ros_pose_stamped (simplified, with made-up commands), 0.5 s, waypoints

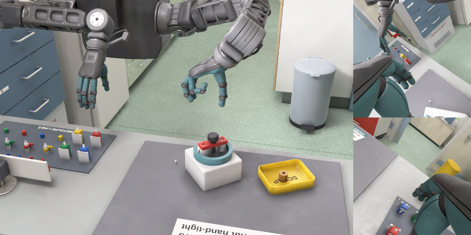R 450 90 177, 0 0 -100, 100 0 0, 96, tips 15 -12 123, 21 106 124, 4 106 125, -13 107 122. L 515 439 238, 0 1 -100, 23 97 1, 70, tips 15 -4 124, 24 -90 126, 6 -89 126, -10 -41 66. Camera 1470 642 753, -83 -25 -50, -27 96 -3
right_pose: {position: {x: 0.4505, y: 0.0895, z: 0.1765}, orientation: {x: -0.707, y: -0.707, z: 0.000, w: 0.001}}
right_gripper: {position: 0.0960}
right_thumb: {thumb_x: 0.0149, thumb_y: -0.0120, thumb_z: 0.1231}
right_index: {index_x: 0.0211, index_y: 0.1056, index_z: 0.1242}
right_middle: {middle_x: 0.0039, middle_y: 0.1063, middle_z: 0.1253}
right_ring: {ring_x: -0.0126, ring_y: 0.1067, ring_z: 0.1216}
left_pose: {position: {x: 0.5151, y: 0.4394, z: 0.2384}, orientation: {x: -0.115, y: -0.993, z: -0.004, w: 0.001}}
left_gripper: {position: 0.0700}
left_thumb: {thumb_x: 0.0151, thumb_y: -0.0043, thumb_z: 0.1244}
left_index: {index_x: 0.0239, index_y: -0.0896, index_z: 0.1256}
left_middle: {middle_x: 0.0063, middle_y: -0.0892, middle_z: 0.1256}
left_ring: {ring_x: -0.0101, ring_y: -0.0406, ring_z: 0.0656}

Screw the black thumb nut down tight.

right_pose: {position: {x: 0.4508, y: 0.0894, z: 0.1767}, orientation: {x: -0.707, y: -0.707, z: 0.000, w: 0.000}}
left_pose: {position: {x: 0.5033, y: 0.4284, z: 0.2579}, orientation: {x: -0.037, y: -0.999, z: -0.002, w: -0.001}}
left_gripper: {position: 0.0698}
left_thumb: {thumb_x: 0.0153, thumb_y: -0.0047, thumb_z: 0.1243}
left_index: {index_x: 0.0238, index_y: -0.0898, index_z: 0.1256}
left_middle: {middle_x: 0.0063, middle_y: -0.0894, middle_z: 0.1256}
left_ring: {ring_x: -0.0102, ring_y: -0.0406, ring_z: 0.0658}
